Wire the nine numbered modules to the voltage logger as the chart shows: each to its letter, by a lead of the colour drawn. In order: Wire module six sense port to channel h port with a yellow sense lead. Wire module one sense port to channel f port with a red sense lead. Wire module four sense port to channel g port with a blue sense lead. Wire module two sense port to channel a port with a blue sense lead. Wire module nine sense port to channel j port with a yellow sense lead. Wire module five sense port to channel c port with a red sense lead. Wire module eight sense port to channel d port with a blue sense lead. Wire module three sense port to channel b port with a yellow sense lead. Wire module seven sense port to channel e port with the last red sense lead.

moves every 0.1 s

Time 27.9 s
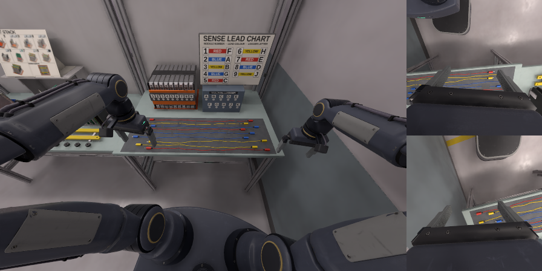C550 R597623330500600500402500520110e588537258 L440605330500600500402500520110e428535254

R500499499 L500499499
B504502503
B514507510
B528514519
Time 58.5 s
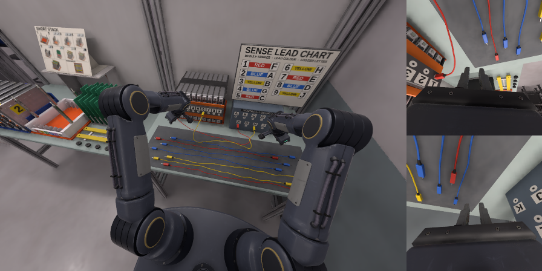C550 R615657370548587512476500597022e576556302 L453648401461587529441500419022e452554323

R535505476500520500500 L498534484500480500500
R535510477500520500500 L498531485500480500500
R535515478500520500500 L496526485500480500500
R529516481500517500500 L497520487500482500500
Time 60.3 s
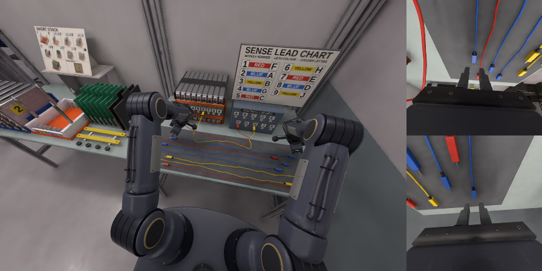C550 R635666357548587491518500598022e582565306 L451666393452587510480500402022e460564331

R501509499500501500500 L499509501500499499500
R502519500500503500500 L499518502
R501523500 L499523502
R500521499 L499521500
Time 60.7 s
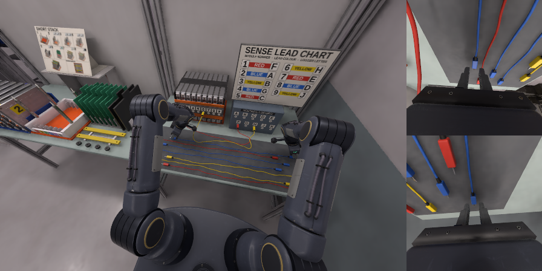C550 R636672357547587490520500598022e583569309 L451673394453588509481500402022e461568333

R500514499 L499514499
R500509499 L499509499
hold
R499501499 L500502499
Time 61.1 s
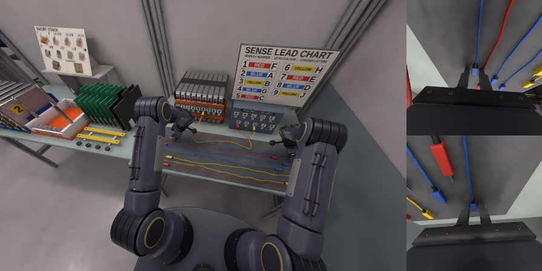C550 R636677357548587490520500598022e583572311 L451677394453588510480500402022e461570335

hold
R499500499500500500478 L500500499500500500478
hold
hold
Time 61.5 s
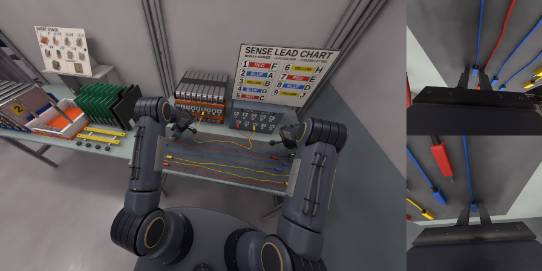C550 R636677357548587490520500598020e583572311 L451677394453588509480500402021e462570335

hold
L500500499501500500500
hold
hold
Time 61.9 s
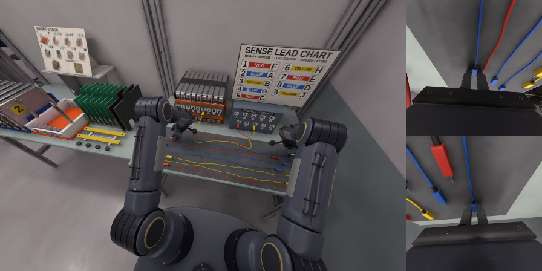C550 R636677357548587490520500598012e583572311 L451677394453587510481500402012e462570335

hold
R500495499 L500494499e495499500
R499488499 L500486499
R495477501501497500500e501486490 L501473500500503500500
R489469503501493500500 L503464501500507500500
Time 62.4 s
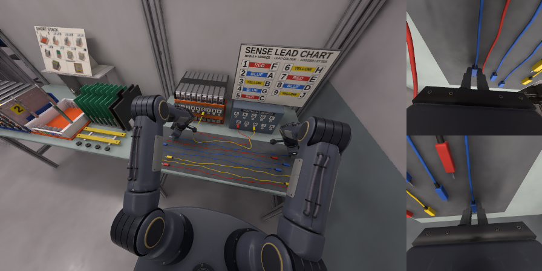C550 R635673357548588491519500598012e583569309 L451672394453588510479500402012e460567333

R482464507500488500500 L507459502500512500500
R476465510499484500500 L510459502500516500500
R471471512500481500500 L512458504500519500500
R470478512500480500500 L513459504500520500500
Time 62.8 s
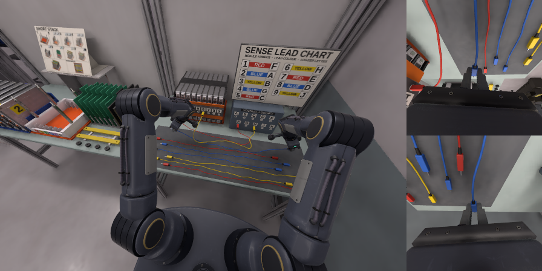C550 R626659362548587501498500600012e579558302 L455655396456588520459501409012e457557325

R469488513500479500500 L513460504500520500500
R469495513500480500500 L512464504500520500500
R469499513500479500500 L513473504500520500500
R469499513500479500500 L512483504500520500500
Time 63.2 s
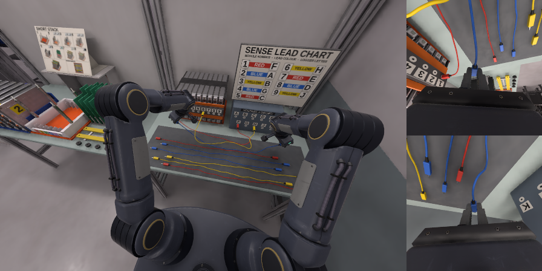C550 R613656367546587515468500595012e576554299 L461641398464588532434500425012e453549318

R470500512500480500500 L512492504500520500500
R470499512501480500500 L513497504501520500500
R470499512501480500500 L513500504501520500500
R470499512500480501500 L512500504500520500500
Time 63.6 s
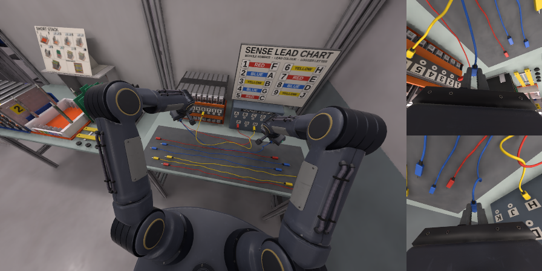C550 R601656373540587528442500582012e574552298 L466639400474587541416500446012e450548315

R469500513500479500500 L513499504500521500500
R471500513500480500500 L513499504500520500500
R470501514500479500500 L513500505500520500500
R470502517500479500500 L514502508500520500500e487507507
